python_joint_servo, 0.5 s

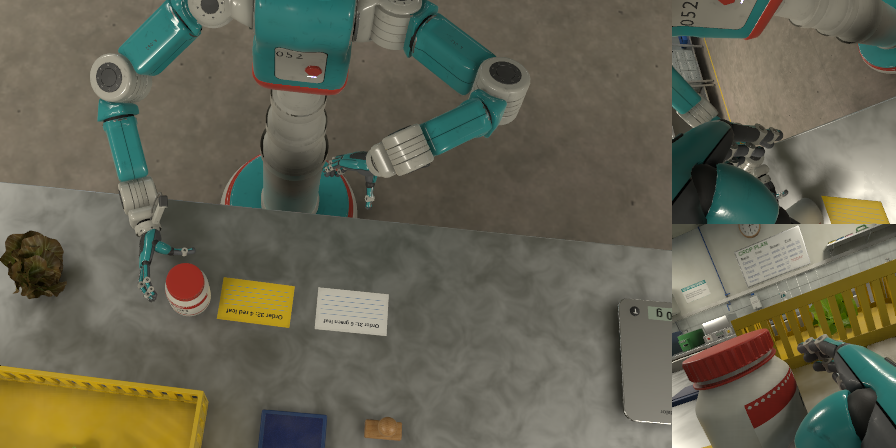R joints 40 50 -60 75 -125 -21 -99, 461 -171 59, 50 85 -17, 86 -46 21, 63, tips 10 -22 73, 14 84 73, 3 85 73, -8 84 71, -19 80 58. L joints 110 54 -90 106 124 -77 -98, 329 103 194, 47 -17 -86, 73 63 28, 63, tips 10 13 79, 13 -72 81, 3 -74 80, -8 -74 78, -19 -73 65. Torso joints 369. Camera 829 16 1337, -36 5 -93, -8 99 9
right.servo_j([0.703, 0.869, -1.039, 1.305, -2.187, -0.372, -1.731])
right.gripper.move(0.063)
right.move_thumb(0.010, -0.022, 0.073)
right.move_index(0.014, 0.084, 0.073)
right.move_middle(0.003, 0.085, 0.073)
right.move_ring(-0.008, 0.084, 0.071)
right.move_little(-0.019, 0.080, 0.058)
left.servo_j([1.924, 0.943, -1.564, 1.854, 2.158, -1.347, -1.717])
left.gripper.move(0.063)
left.move_thumb(0.010, 0.013, 0.079)
left.move_index(0.013, -0.072, 0.081)
left.move_middle(0.003, -0.074, 0.080)
left.move_ring(-0.008, -0.074, 0.078)
left.move_little(-0.019, -0.073, 0.065)
torso.move(0.369)

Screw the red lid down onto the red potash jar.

right.servo_j([0.793, 1.225, -1.100, 1.597, -2.204, -0.162, -1.639])
right.move_thumb(0.010, -0.023, 0.071)
right.move_index(0.014, 0.086, 0.072)
right.move_middle(0.003, 0.086, 0.073)
right.move_ring(-0.008, 0.086, 0.070)
right.move_little(-0.020, 0.082, 0.056)
left.servo_j([1.923, 0.942, -1.564, 1.852, 2.158, -1.347, -1.718])
left.move_thumb(0.010, 0.012, 0.079)
left.move_index(0.014, -0.074, 0.079)
left.move_middle(0.003, -0.074, 0.081)
left.move_little(-0.018, -0.072, 0.065)
